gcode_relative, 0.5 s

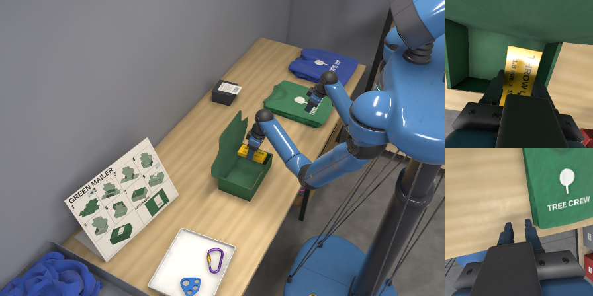R 403 -395 964, 32 -18 -93, -3 -98 18, 26. L 533 -37 904, 17 0 -98, 2 -100 0, 54. Base. Camera 37 1213 2230, 33 -64 -70, -88 -47 1

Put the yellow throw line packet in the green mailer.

T2 G91 G1 X14.4 Y1.5 Z-67.3 A0.0 B0.0 C0.0 S44.2
